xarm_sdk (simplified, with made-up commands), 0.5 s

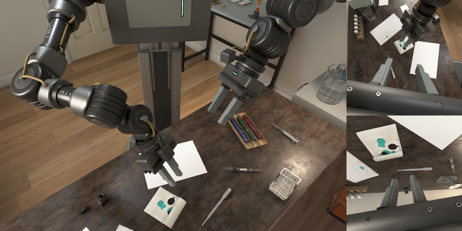R 595 12 120, 33 46 -82, -82 57 -1, 26. L 523 129 291, 31 -51 -80, -95 -22 -23, 50. Base. Camera 932 -19 707, -70 6 -71, 8 100 0
right.set_servo_cartesian([594.5, 11.7, 119.7, -179.0, 34.7, -124.1])
right.set_gripper_position(200)
left.set_servo_cartesian([523.5, 129.2, 291.3, -163.9, -33.4, -86.3])
left.set_gripper_position(389)
base.move(0.0, 0.0, 0.0)

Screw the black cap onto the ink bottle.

right.set_servo_cartesian([600.4, -56.1, 120.9, -161.8, 22.6, -85.1])
right.set_gripper_position(277)
left.set_servo_cartesian([529.1, 36.0, 229.6, -163.9, -40.8, -77.7])
